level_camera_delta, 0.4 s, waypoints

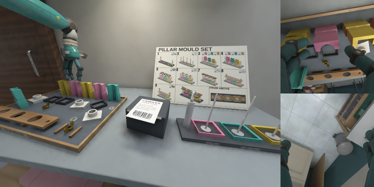R 400 -96 -138, 0 100 0, -42 0 91, 126, tips 0 -75 146, 12 74 147, -12 74 147. L -348 104 489, -4 99 -16, 90 -3 -44, 62, tips 0 40 145, 12 -39 147, -12 -39 147. Base. Head 40 22. Camera 221, 0 37 93, 100 0 0

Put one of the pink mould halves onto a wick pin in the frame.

R501501500500500501500 L500510502500500500495t500496500i500503500m500503499 B500501500
